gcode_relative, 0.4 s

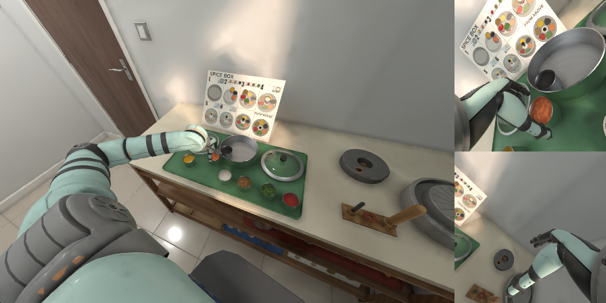R 522 -138 537, 0 0 -100, 100 0 0, 81, tips 13 -10 103, 18 89 104, 3 90 105. L 462 366 64, 0 0 -100, -95 -31 0, 51, tips 13 4 105, 13 -82 105, 5 -37 62. Base. Head 32 42. Camera 119 45 568, 56 39 -73, 52 -85 -6

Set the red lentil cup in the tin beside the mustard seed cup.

T2 G91 G1 X0.3 Y-0.7 Z-8.4 A0.0 B0.0 C0.0 S45.4
T2 M100 (thumb) 0.0 -5.9 0.0
T2 M100 (index) -0.1 5.8 0.0
